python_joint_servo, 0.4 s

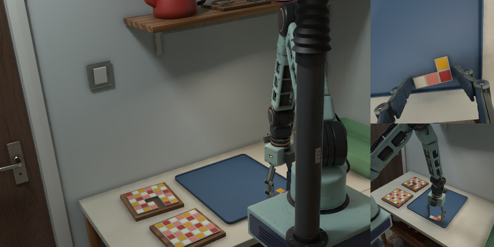R joints 30 41 4 122 -8 17 -28, 384 -173 30, 0 0 -100, 15 -99 0, 86. Torso joints 413. Base. Camera -731 742 882, 82 -42 -38, -48 -87 -8
arm.servo_j([0.518, 0.719, 0.067, 2.137, -0.139, 0.290, -0.489])
arm.gripper.move(0.086)
torso.move(0.413)
base.move(0.000, 0.000, 0.000)

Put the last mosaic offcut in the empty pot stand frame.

arm.servo_j([0.518, 0.717, 0.067, 2.141, -0.140, 0.283, -0.489])
arm.gripper.move(0.063)
